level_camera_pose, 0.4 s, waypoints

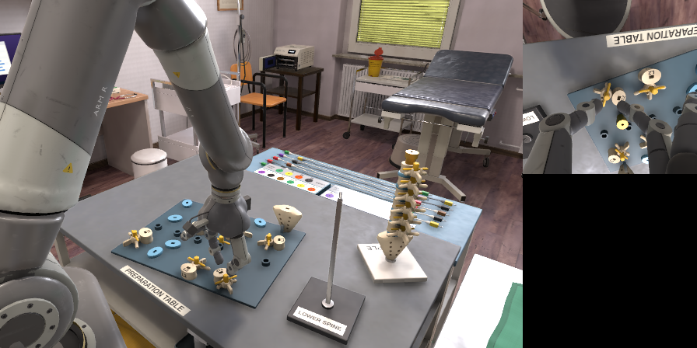R -76 547 676, -4 100 5, -66 -6 75, 24, tips 0 -25 176, 30 123 158, 0 23 178, -30 123 158. Base. Camera 1405, 0 43 90, 100 -1 0
R481637419496600505434494575024t500500500i500500500m500500500r500500500 B500500500

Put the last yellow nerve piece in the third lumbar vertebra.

R479633429498600506468494595025i500501499r500501499
